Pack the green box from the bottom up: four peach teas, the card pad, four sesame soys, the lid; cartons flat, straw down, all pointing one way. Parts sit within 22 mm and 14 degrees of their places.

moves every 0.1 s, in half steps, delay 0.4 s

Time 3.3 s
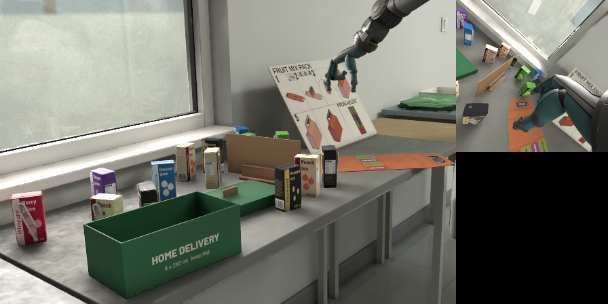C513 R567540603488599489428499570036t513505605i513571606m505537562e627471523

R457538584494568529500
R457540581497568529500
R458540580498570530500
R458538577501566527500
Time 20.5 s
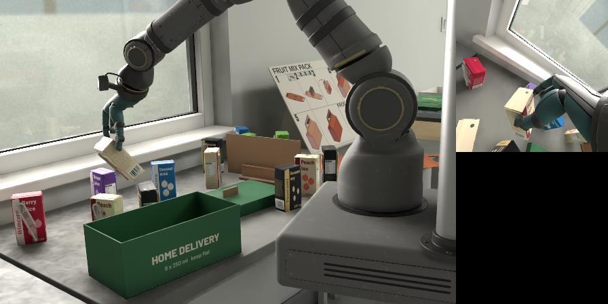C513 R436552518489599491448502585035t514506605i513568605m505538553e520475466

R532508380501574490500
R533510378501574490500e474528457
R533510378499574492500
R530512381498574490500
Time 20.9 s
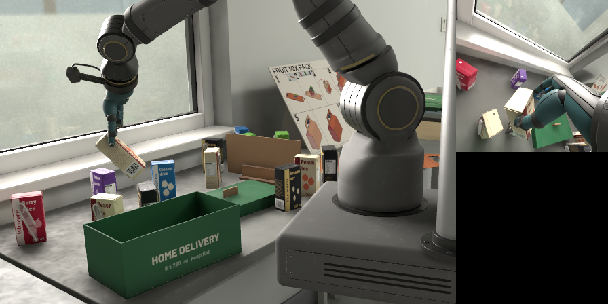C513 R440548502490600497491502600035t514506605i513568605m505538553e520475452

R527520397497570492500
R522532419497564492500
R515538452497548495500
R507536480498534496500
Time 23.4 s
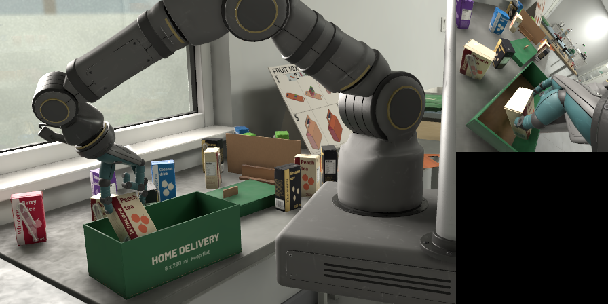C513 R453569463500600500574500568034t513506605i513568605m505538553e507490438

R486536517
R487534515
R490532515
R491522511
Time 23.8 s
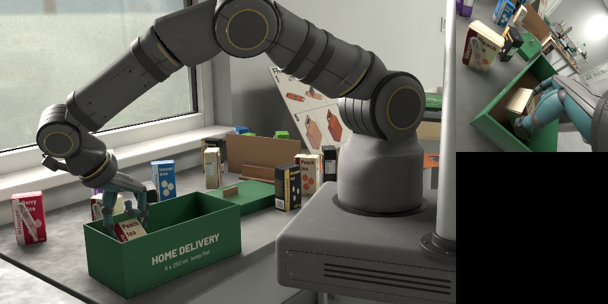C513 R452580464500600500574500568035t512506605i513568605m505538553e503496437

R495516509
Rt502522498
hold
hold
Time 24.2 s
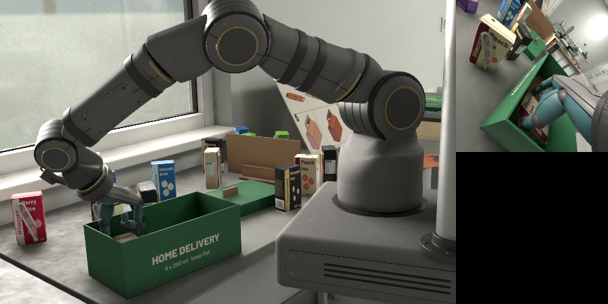C513 R450586466500600500574500568035t511506605i513568605m505538553e500501438

R500504500t502517499i502485498
R500508500t500506500i500495500
Rt500499500i500501500
Rt500499500
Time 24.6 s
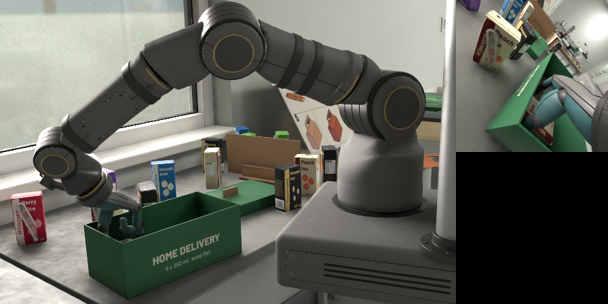C513 R449588467500600500574500568035t511506605i513568605m505538553e499502439

Rt500498500i500501500
R500496503t500498500i500502500
R500482503t500495500i500507500m500500501
R500462503i500507500m500499504
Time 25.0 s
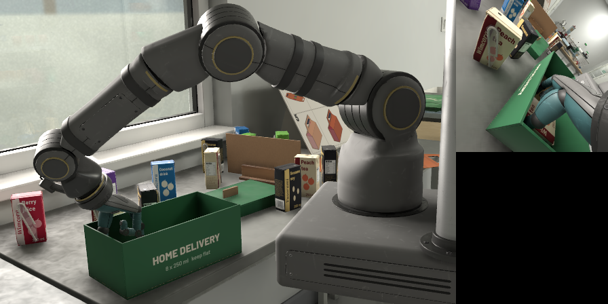C513 R449589467500600500574500568037t511504605i513570605m505538553e499503439

R502436501t501498500i500505500m500500505
R503414503t501502500i500501500m500500505
R502398510500496500500m500500505
R506396524500490500500m500499504
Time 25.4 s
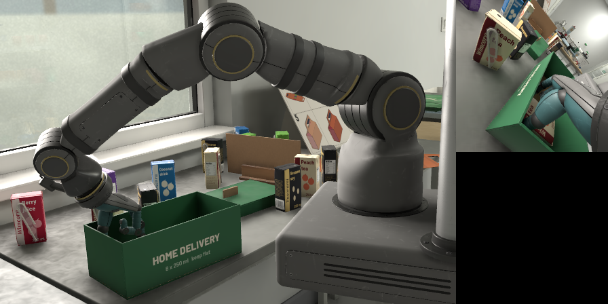C513 R449588467500600500574500568043t511501605i513574605m505538553e499503439

R516424564500484500500m500499503
R527456604500480500500
R535486638500478500500m500500501
R539496649500476500500
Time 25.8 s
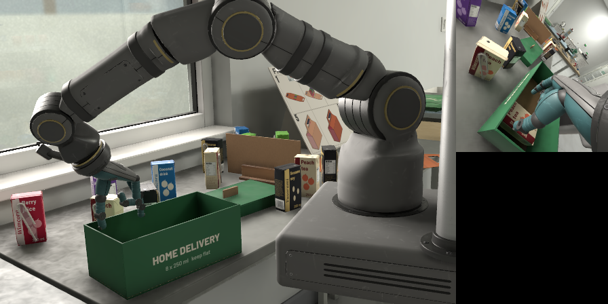C513 R449573468500600500573500568044t512501605i513577605m505537560e503495439

R540500653501476498500
R540500653501476498500
R538498653500476500500
R539498652500476500500
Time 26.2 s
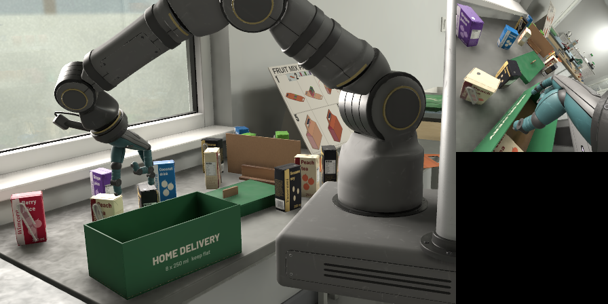C513 R454565485500600500564501577043t512501605i513577605m505537562e508487444

R540498653502476501500
R540500653502476501500
R539500652502474501500
R539500652500474500500
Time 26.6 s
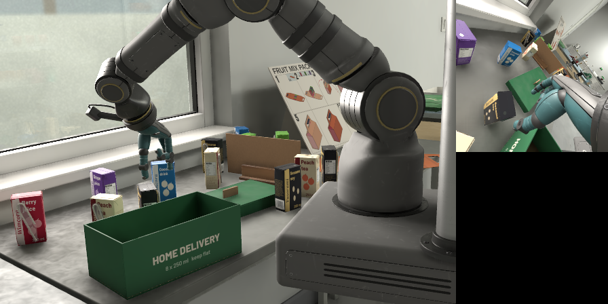C513 R460565512500600499552500585043t512501605i513577605m505537562e510483452

R539500652500476500500
R539500652502476501500
R538500653502476501500
R537500650502476501500
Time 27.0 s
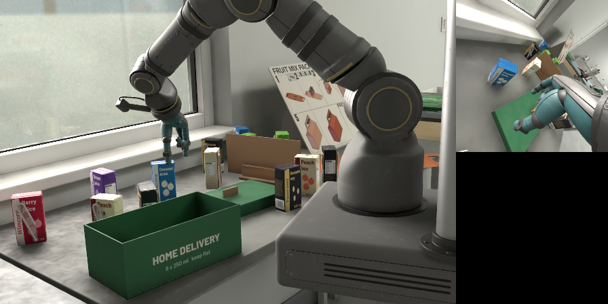C513 R467565539500600500539500592043t512501605i513577605m505537562e510483463

R535500643502478501500
R533500631502480501500
R523500599502484501500
R515500568500488503500
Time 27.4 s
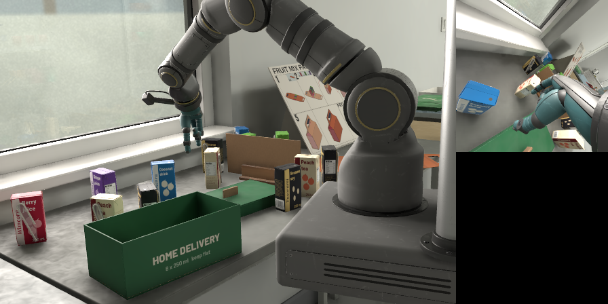C513 R474565566501600500524500597043t512501605i513577605m505537562e511487478

R505500534
hold
hold
hold
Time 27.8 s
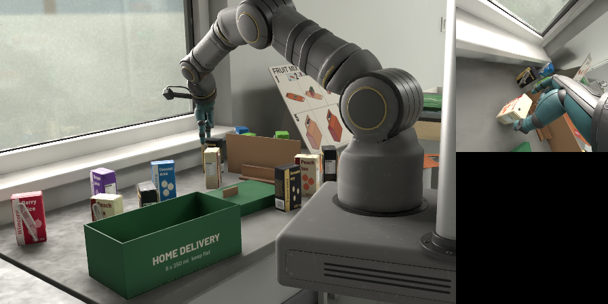C513 R479566587501600500513500599043t512501605i513577605m505537562e515495494

hold
hold
hold
R498500499
hold
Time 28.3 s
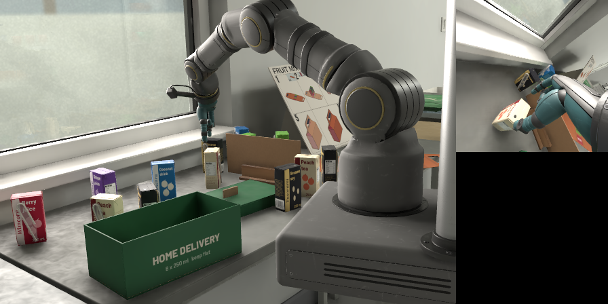C513 R480566590500600500511500599043t512501605i513577605m505537562e516497498

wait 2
R500504500
R500512500
R500528500
R501542498
R500548497
R498546499500498500500
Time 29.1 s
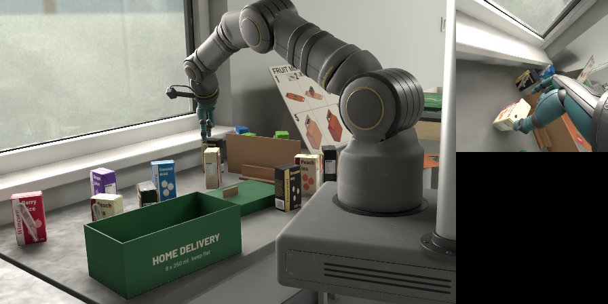C513 R480566590500600500511500599043t512501605i513577605m505537562e516497497

R498534499
R500526500
hold
hold
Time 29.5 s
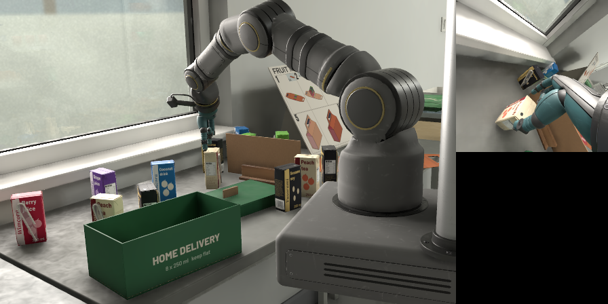C513 R480572590500600500511500599043t512501605i513577605m505537562e515499498

hold
R500504500t500502500i500498500
R500508500t500504500i500495500
R500508500t500504500
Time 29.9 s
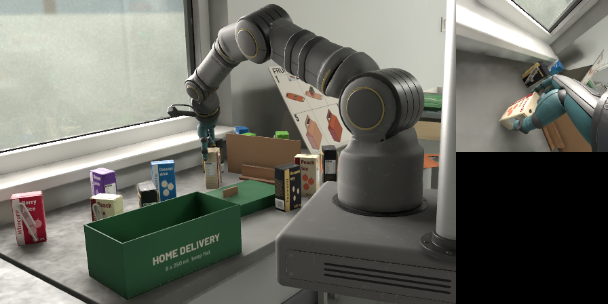C513 R480577590500600500511500599043t512501605i513577605m505537562e514502499

R500504500t500504500i500495500
Rt500504500i500495500
Ri500499500
Rt501506500i501493500
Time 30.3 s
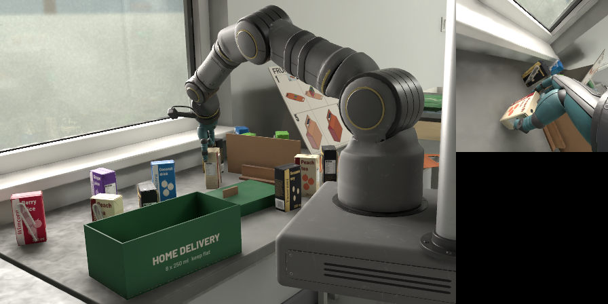C513 R480578590500600500510500599039t512504605i513574605m505537562e514502499

R500498500t501513499i501486499m500500497
R500488500t502520498i502478497
R498478499500498503500t501520498
R493476499502490520500t501522497i502478496m500500497
R488482498502482538500
R484490497502474557500m500500497
R483498496498472564500m500500497
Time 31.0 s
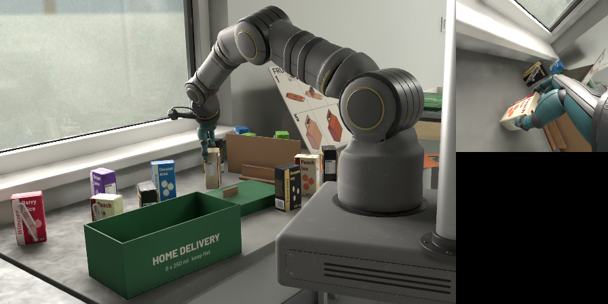C513 R480578590500600500511500599034t513507604i513570605m505537560e514502499

R478502495495470567500
R479502497494470566500
R482504500496474557500m500500498
R489508504498480543500
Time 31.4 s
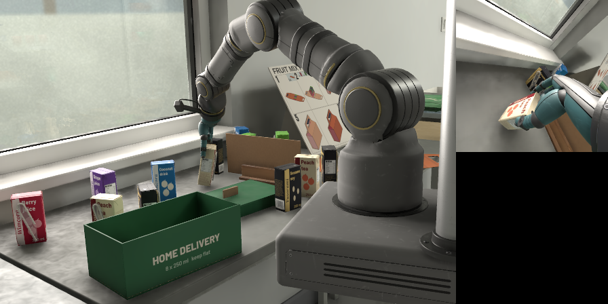C513 R477575589481598499502501600033t513507605i513569605m505537557e521496500

R500516506501488517500
R512524505502494491500
R523526504506498468500
R530526505509500455500
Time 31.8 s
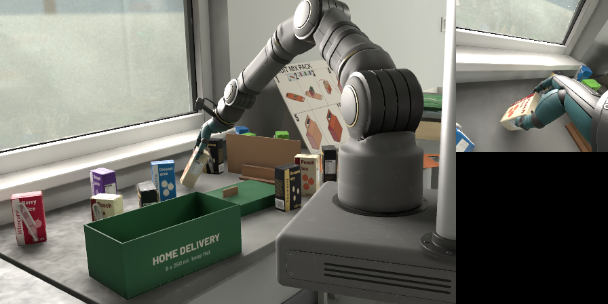C513 R472576588447584490483501599033t512507605i513569605m505537555e545498513

R533526507512500449500
R533526507511500447500
R526528506511500444500
R522528505514502438500e395512460
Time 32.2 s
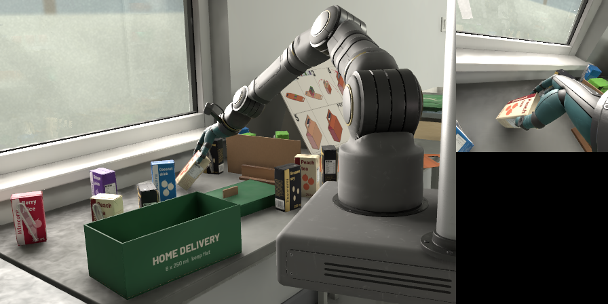C513 R474580589447584488478500598033t513507605i513569605m505537553e549503516

R513530503513502432500e390532456
R510528503516502429500
R504524501515500436500
R503516500512500449500
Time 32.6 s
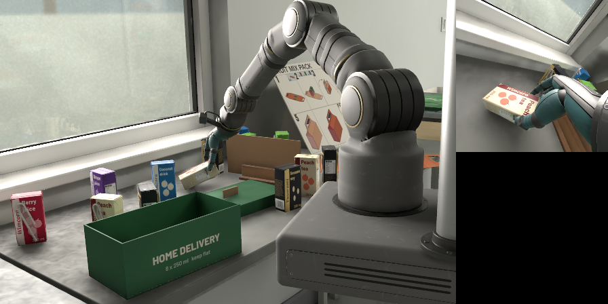C513 R480585590475597494478500597033t514507605i513569605m505537553e534499510

R503504500508500470500
R502486501
R502462501501496496500
R501436498500490500500
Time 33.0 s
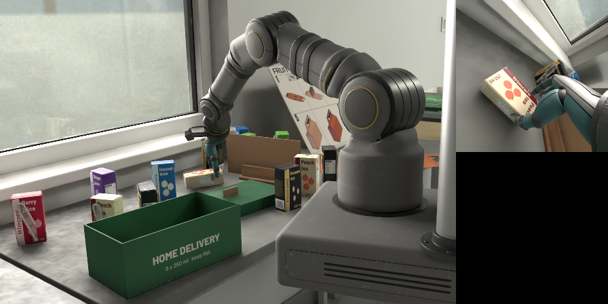C513 R484590591514599503478500598033t514507605i514569605m505537553e517505503

R502410491499472502500
R501394480496454505500
R500394460495440506500
R495406435496434507500
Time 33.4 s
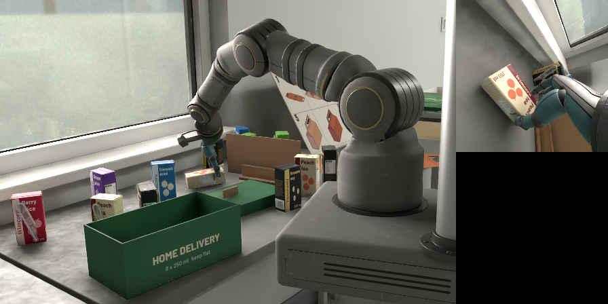C513 R484588591526596506478500598033t514507605i513569605m505537553e513507501

R491430403496432507500
R488450379494432508500
R485464364492432506500
R485470358492432506500
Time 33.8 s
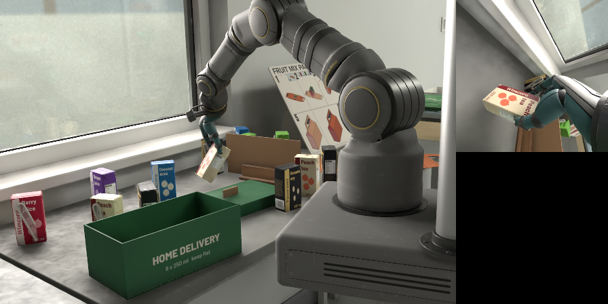C513 R484571588522597510456501590033t513507605i513569605m505537553e523492499

R484474355490432505500
R486474356490432505500
R486474356489432504500
R485474358489432504500e571492484
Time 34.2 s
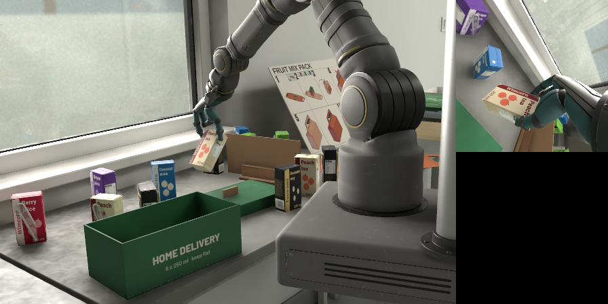C513 R483561570513598515424500565033t513507605i513569605m505537553e540477493

R483474357489432501500e559496490
R483474357489432501500
R483474357489432501500
R484474355487432500500
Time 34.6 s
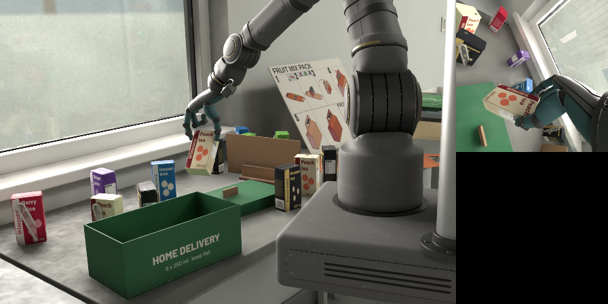C513 R480557544505599514404500529033t512507605i513569605m505537553e555471488

R483474357488432498500
R483476359488432498500
R486488378490436497500
R488502403490444497500
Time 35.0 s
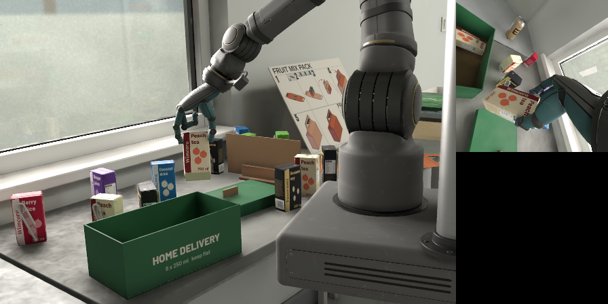C513 R478553519500600510401501488033t512507605i513569605m505537553e564470485

R493518441493458496500
R495528472494470498500
R498522493
hold
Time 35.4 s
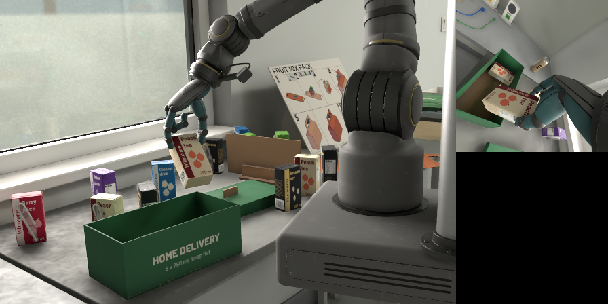C513 R475549494499600504414501450033t512507605i513569605m505537553e566472487

hold
hold
hold
R499500502
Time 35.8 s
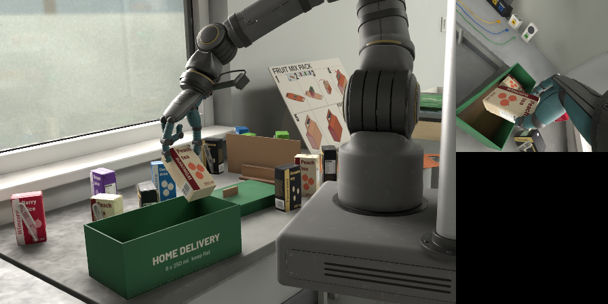C513 R474553487500600501426500432033t512507605i513569605m505537553e562475494

R504502498500498500500
R511508493500496500500t503522497i501479497m500501499
R513522490
R513546490500496500500
R509568492
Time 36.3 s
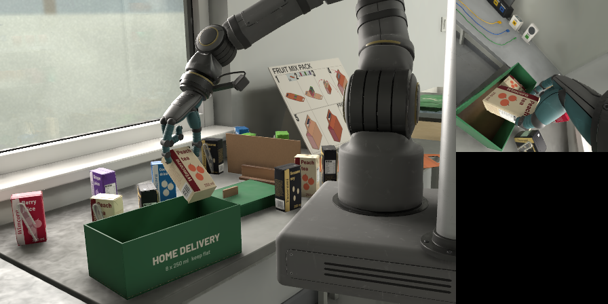C513 R474554487500600500426500432033t512507605i513569605m505537553e562475494

R508582494
R504584495
R504584495
R500576500
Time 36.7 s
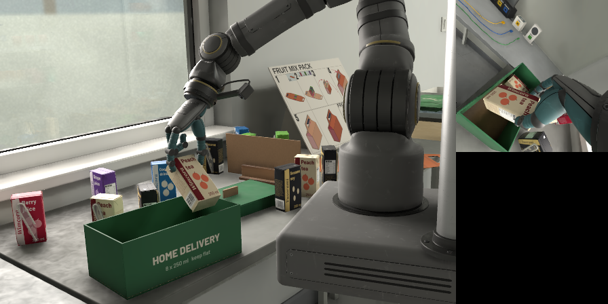C513 R476559485500600500428500431034t514507605i512569605m505538552e563476495

R495562506t500522497
R490548512
R486540517
R486536517
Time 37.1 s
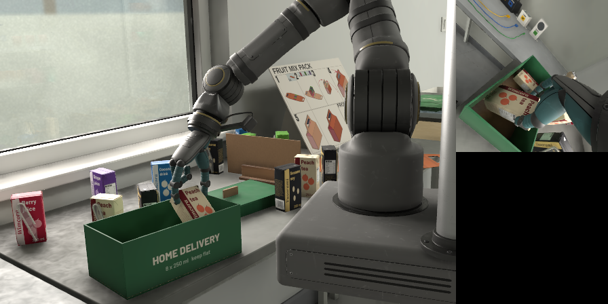C513 R477574484500600500428500430034t514507605i512569605m505538552e559481502

R486534517
R488528514
R492522509500500500500
R495512503
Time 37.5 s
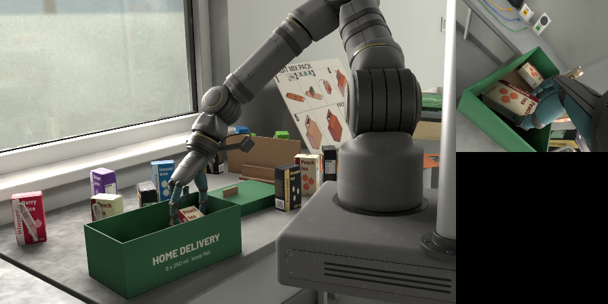C513 R476583486500600500428500430034t513507605i512570605m505538552e554487507

R497506503
hold
hold
hold
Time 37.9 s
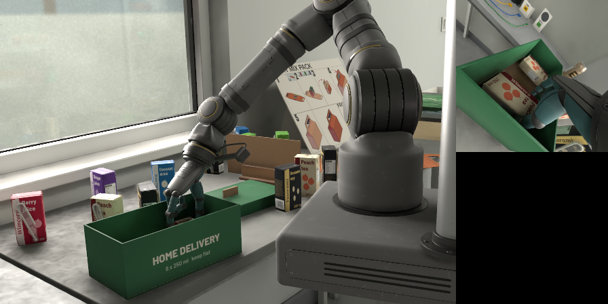C513 R474588488500600500428500430034t513507605i512570605m505538552e551491510

R500504500t500511499i501489499
R500508500t499500500i500499500
Rt500499500i500501500
Rt500499500i500501500
Rt500499500i500502500
R500496500t500498500i500502500
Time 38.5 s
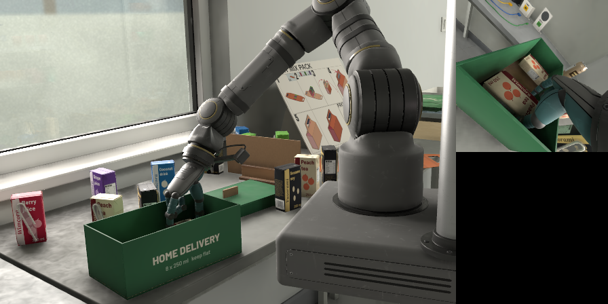C513 R474588489500600500428500430034t513507605i512570605m505538552e550491510

R500484500t500495500i500506500m500499504
R500464500t500496500m500498506
R500438500t500498500i501503500m500499507
R500416503500502500500m500500505
